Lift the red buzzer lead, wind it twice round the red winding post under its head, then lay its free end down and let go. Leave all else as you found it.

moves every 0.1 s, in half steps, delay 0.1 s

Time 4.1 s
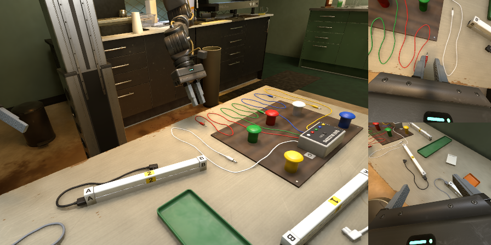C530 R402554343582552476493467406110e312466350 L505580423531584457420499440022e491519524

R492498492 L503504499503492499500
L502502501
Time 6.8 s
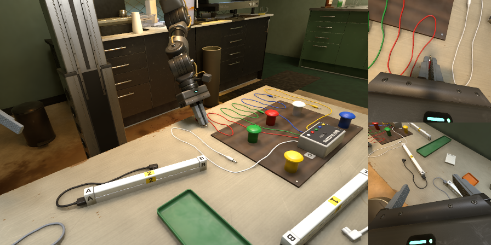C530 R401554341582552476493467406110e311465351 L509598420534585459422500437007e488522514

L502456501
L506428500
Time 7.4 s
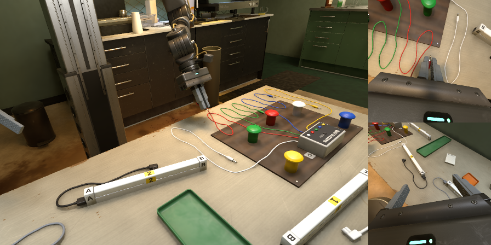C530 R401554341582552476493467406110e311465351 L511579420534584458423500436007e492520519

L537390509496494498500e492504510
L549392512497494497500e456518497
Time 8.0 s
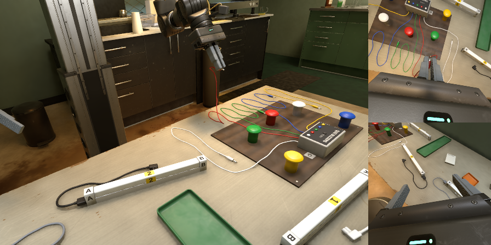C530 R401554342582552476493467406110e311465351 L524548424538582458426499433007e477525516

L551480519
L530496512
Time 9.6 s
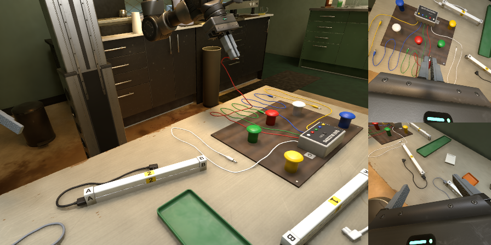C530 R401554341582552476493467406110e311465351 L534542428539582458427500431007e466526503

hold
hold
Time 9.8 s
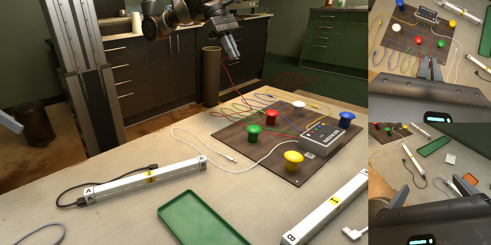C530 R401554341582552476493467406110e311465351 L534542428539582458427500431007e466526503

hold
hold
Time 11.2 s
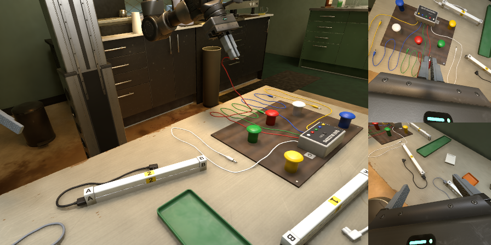C530 R401554341582552476493467406110e311465351 L534542427539582458427500431007e466526503

L524534516e535498541
L539556527499498497500e553494565
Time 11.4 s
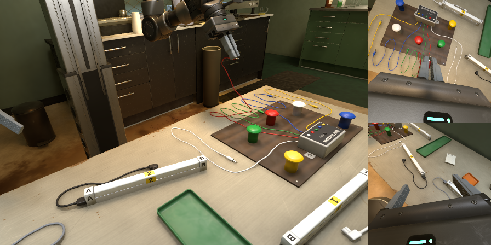C530 R401554341582552476493467406110e311465351 L535543428540582458428500431007e467526504

L550570532e557490576
L559584535495500496500e562484580
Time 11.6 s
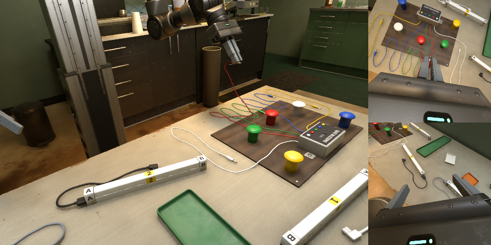C530 R401554341582552476493467406110e311465351 L538548430541582459428500430007e472525511

L568586535493500495500e560480568
L573586528493500495500e547484539
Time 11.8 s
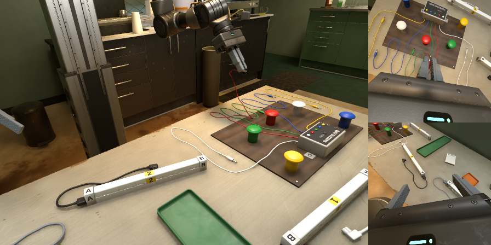C530 R401554342582552476493467406110e311465351 L544557433541581458428500430007e478524519

L577584519493502495500e543486511
L580580505496502494500e560480497
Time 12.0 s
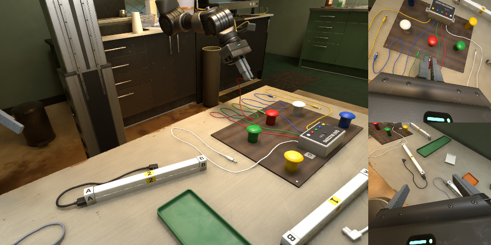C530 R401554342582552476493467406110e311465351 L552566437543579456428500430007e483522523

L587578493496500494500e567480474
L587572478495500496500e572476452
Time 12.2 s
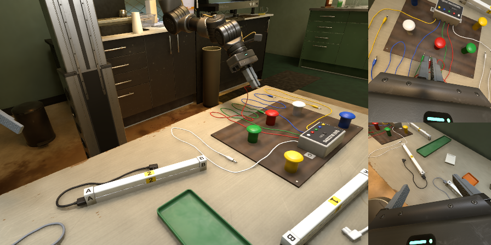C530 R401554341582552476493467406110e311465351 L559574437543578454428500431007e489521523

L582566465495500496500e570474432
L575550451497500497500e568470416
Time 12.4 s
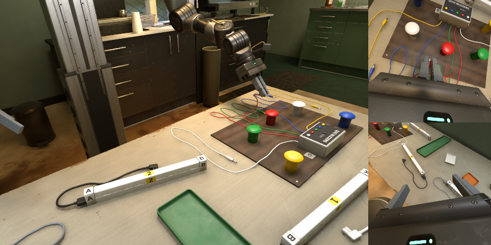C530 R401554342582552476493467406110e311465351 L568582436545576453428500431007e496518518

L563532442497500497500e563466407
L552518428497500497500e554462397
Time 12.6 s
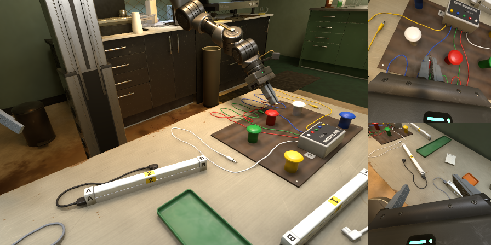C530 R401554342582552476493467406110e311465351 L576587431546575452428500431007e503515510

L542510420e547452383
L524506412499500497500e533450373
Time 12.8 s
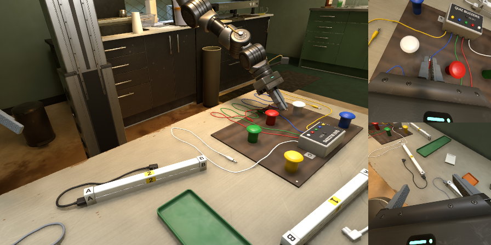C530 R401554341582552476493467406110e311465351 L582590425546574451428500431007e509511500

L508502412499498497500e520444370
L485500418e503450380
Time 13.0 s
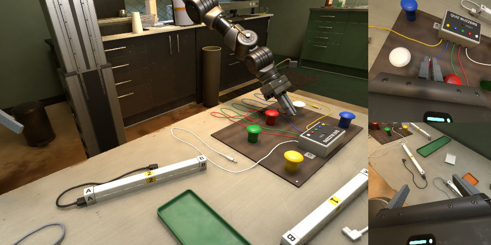C530 R401554342582552476493467406110e311465351 L585590416547573451428500431007e513506488

L470496427e488458400
L453500441500500500500e475500461
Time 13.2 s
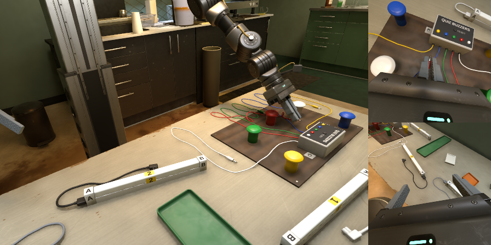C530 R401554341582552476493467406110e311465351 L584590407548573451428500430007e514501475

L441500454e464536513
L428504474e457560556
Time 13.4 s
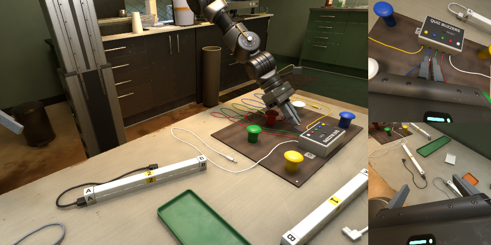C530 R401554341582552476493467406110e311465351 L580590401548573451428500430007e512499469

L422498489499500502500e455560566
L415500512501500503500e453562582
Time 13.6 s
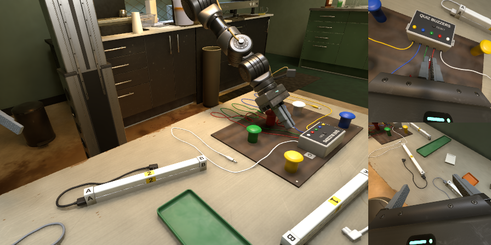C530 R401554341582552476493467406110e311465351 L573590397548573451428500430007e507505474

L409498531503500503500
L405500551503502503500
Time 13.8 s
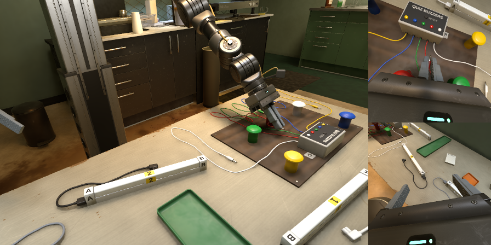C530 R401554342582552476493467406110e311465351 L565590398547574451428500430007e503511481

L403498561503504503500
L399496555503506503500e454532594
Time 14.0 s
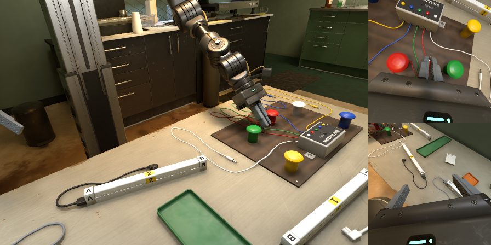C530 R401554341582552476493467406110e311465351 L555590402546575452428500431007e498516492

L394494540504510502500e455524577
L388492520502520501500e461516562
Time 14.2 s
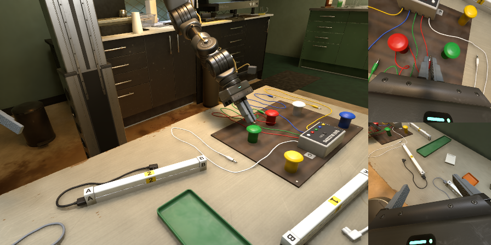C530 R401554342582552476493467406110e311465351 L545590408544576452427500432007e493520502

L381492505500528500500e468510550
L385492489500534500500e476506536
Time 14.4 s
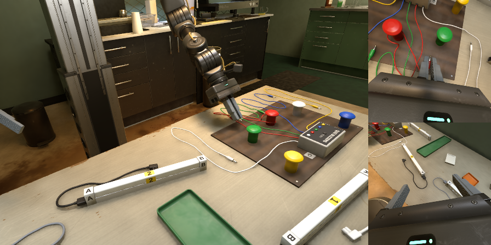C530 R401554342582552476493467406110e311465351 L534589411541576450423500436007e489521509

L393492481498536499500
L400492475498540499500
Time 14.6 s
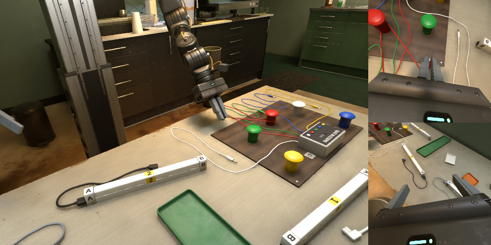C530 R401554341582552476493467406110e311465351 L522588410536576446416500445007e487522512

R500500500 L405492473496540500500e517494505
L411492469496538500500e523492497
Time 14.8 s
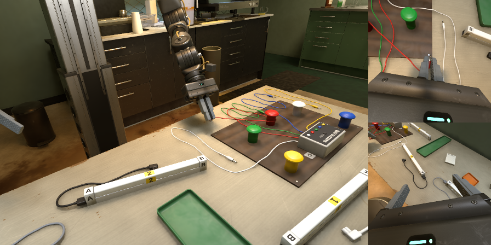C530 R401554342582552476493467406110e311465351 L511587408528576441410500457007e486522514

L414492468496538500500e515496489
L412492467496538498500
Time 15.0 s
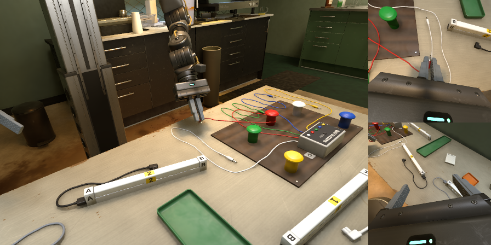C530 R401554341582552476493467406110e311465351 L502586405520575437405500470007e488522514

L409492464496538500500
L403490462496538500500
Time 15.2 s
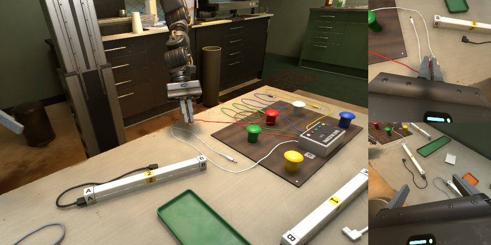C530 R401554341582552476493467406110e311465351 L494585401512574434402500482007e489522512

L398490459496538500500e513494458
L394490458496534500500
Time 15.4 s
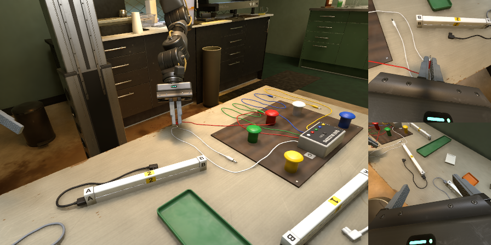C530 R401554342582552476493467406110e311465351 L484584398503573431400500496007e489522509

L391490455495530502500e497498445
L387490453495522502500e483500441
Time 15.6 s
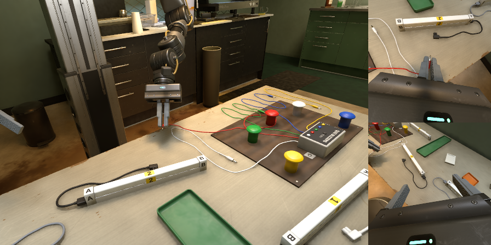C530 R401554341582552476493467406110e311465351 L473584393495572430400501508007e490521504

L392490453497514501500e479500437
L392488453497508501500e467500434
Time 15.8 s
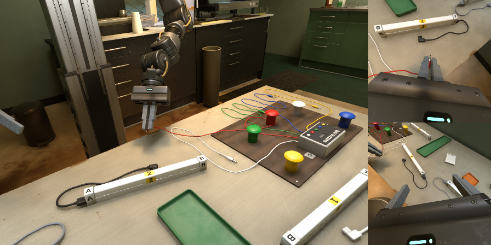C530 R401554341582552476493467406110e311465351 L462583388488570430401500516007e488521499

L394488453497504501500e461498434
L397490457e458496435
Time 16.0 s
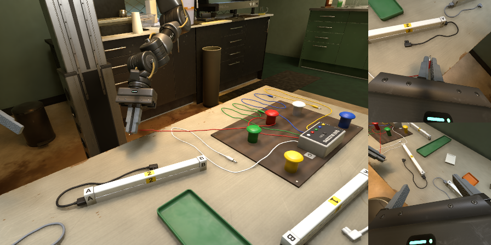C530 R401554341582552476493467406110e311465351 L451582384486570430402500519007e485521492

L410492460497500501500
L426492469
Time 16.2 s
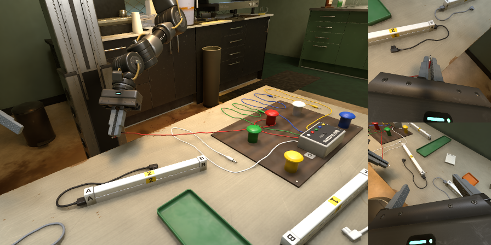C530 R401554341582552476493467406110e311465351 L441581379485569429402500520007e481521485

L444492474e465494464
L456494482498500499500e480490466
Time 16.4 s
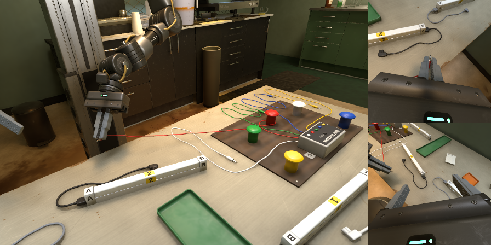C530 R401554341582552476493467406110e311465351 L433580375485568429402500520007e476521481

L466496484e484492470
L478498491
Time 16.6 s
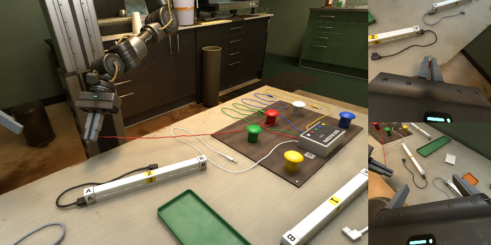C530 R401554341582552476493467406110e311465351 L428579373485568428402500520007e474520477

L491498496
hold
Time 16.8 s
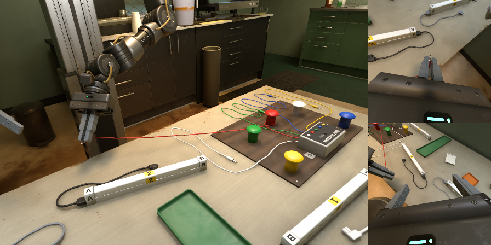C530 R401554341582552476493467406110e311465351 L425579372485568428402500520007e472519475

hold
hold
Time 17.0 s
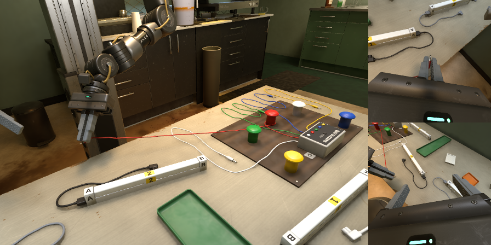C530 R401554341582552476493467406110e311465351 L425579372485568428402500520007e472519475

hold
L499500502
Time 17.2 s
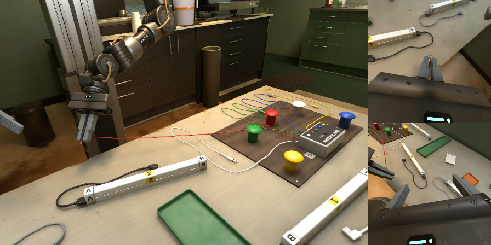C530 R401554341582552476493467406110e311465351 L425579372485568428402500520007e472519475

hold
hold
hold
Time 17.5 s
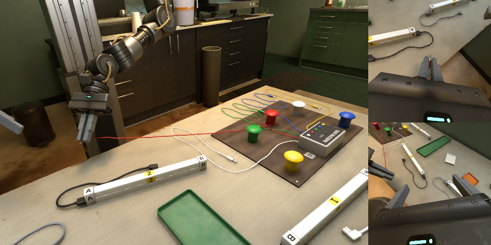C530 R401554341582552476493467406110e311465351 L425579372485568428402500520007e472519475

hold
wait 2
L518492510
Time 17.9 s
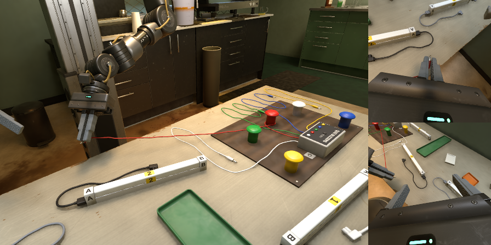C530 R401554341582552476493467406110e311465351 L425579372485568428402500520007e472519475

L537484520
L563474531502500501500
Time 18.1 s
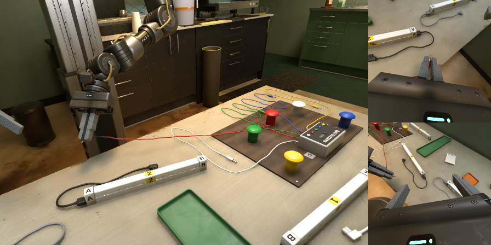C530 R400554341582552476493467406110e311465351 L427578373486568428402500520007e473519476

L579466539
L594462546503500499500
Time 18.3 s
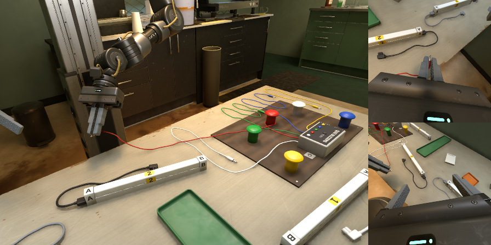C530 R401554341582552476493467406110e311465351 L433575377486568429402500520007e479519479

L597464549503500499500e579488559
L600466551504500500500e578484563
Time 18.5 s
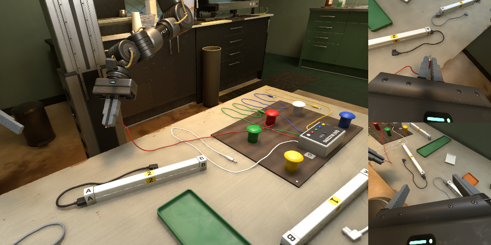C530 R401554341582552476493467406110e311465351 L443571381486569429402500520007e488519485

L603472554504498500500
L602476556504492500500
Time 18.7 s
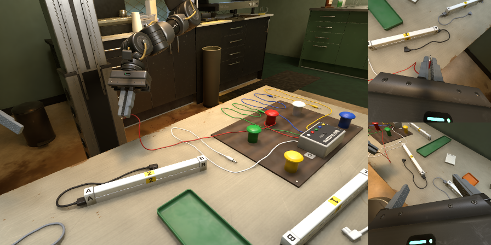C530 R401554341582552476493467406110e311465351 L453568387486570430402500520007e495517491

L606482557504484500500
L608488558504476500500
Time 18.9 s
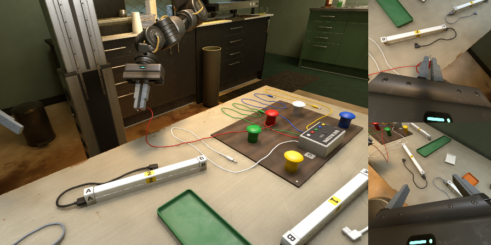C530 R401554341582552476493467406110e311465351 L464566393488571431401500516007e503515497

L605494559504470500500
L601500559504464500500
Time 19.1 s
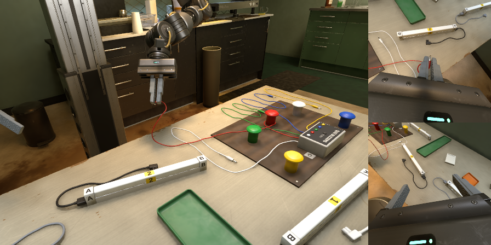C530 R401554341582552476493467406110e311465351 L475565399495572431400500507007e508512504

L597502558504462500500
L595506557506462500500
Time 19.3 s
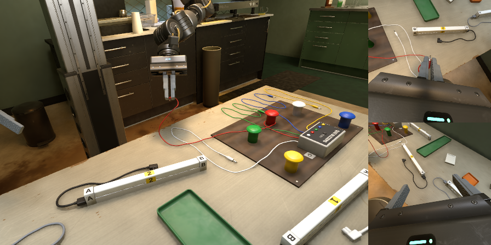C530 R401554342582552476493467406110e311465351 L485565405503573432400499494007e511511511

L594508555504462500500
L592510554504462500500
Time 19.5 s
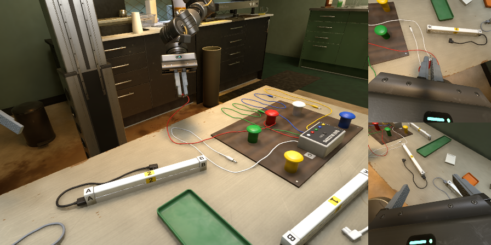C530 R401554342582552476493467406110e311465351 L494565410512575435402499481007e513509517

L594510555504460500500e503490545
L600512557504460502500e505488541
